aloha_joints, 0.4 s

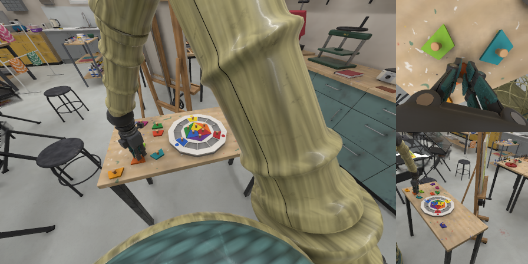R joints 147 -13 29 113 -9 -33 93, 599 94 833, 0 0 -100, -81 -59 0, 13. Torso joints 495. Base. Head -21 43. Camera 128 -30 1349, 68 -26 -68, -36 -93 0
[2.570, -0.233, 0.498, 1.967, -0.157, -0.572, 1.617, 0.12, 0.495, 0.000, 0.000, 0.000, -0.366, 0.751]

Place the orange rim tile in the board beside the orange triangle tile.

[2.594, -0.182, 0.499, 1.971, -0.192, -0.613, 1.545, 0.00, 0.495, 0.000, 0.000, 0.000, -0.365, 0.751]
